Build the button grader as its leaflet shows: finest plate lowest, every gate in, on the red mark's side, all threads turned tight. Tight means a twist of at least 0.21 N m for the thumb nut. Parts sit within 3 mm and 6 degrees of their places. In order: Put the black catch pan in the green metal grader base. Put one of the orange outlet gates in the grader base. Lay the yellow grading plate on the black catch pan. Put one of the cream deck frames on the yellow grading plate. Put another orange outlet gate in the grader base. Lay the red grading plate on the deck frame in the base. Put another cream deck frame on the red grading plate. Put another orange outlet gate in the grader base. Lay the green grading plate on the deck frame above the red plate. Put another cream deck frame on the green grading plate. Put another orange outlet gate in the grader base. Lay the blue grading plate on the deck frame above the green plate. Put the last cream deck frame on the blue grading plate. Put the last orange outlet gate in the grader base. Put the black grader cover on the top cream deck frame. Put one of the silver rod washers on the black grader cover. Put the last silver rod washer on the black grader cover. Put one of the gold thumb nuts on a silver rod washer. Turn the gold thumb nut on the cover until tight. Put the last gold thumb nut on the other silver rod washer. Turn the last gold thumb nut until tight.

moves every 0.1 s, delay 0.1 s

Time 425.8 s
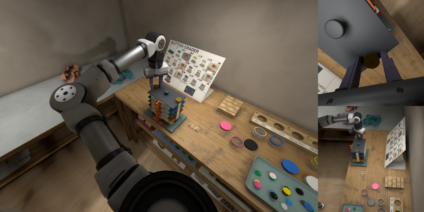C547 R496606380501600500414501449037e441563311 E510547

R500500500500441500500
R500500500500441500500
R500500500500441500500
R500500500500441500500
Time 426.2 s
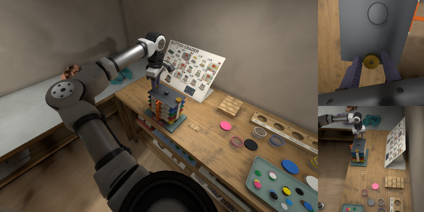C547 R496606380501600500481500402037e441559310 E510547

R500500500500441500500
R500500500500441500500
R500499500500440500500
R500500500501440500500
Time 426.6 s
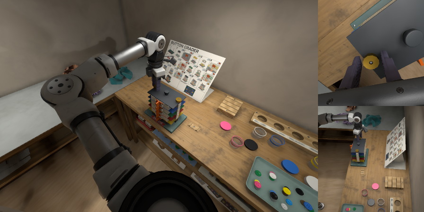C547 R496606380501600500562499422037e442555309 E510547

R500500500501441500500
R500500500500441500500
R500500500500441500500
R500500500500441500500
